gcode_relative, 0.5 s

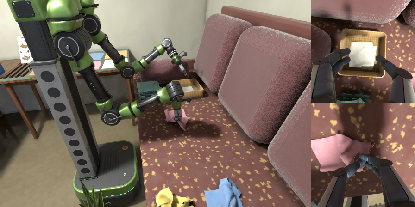R 536 -207 791, 14 0 -99, -11 -99 -2, 0, tips 0 -2 145, 12 1 145, -12 10 148. L 679 208 883, 50 0 -87, 1 -100 0, 60, tips 0 39 145, 12 -38 146, -12 -38 146. Base. Camera 322 -1043 1454, 9 83 -55, 99 -14 -5

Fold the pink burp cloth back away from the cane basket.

T1 G91 G1 X-1.6 Y-10.2 Z-4.9
T2 G91 G1 X0.0 Y0.0 Z0.0 A0.0 B0.0 C0.0 S60.2
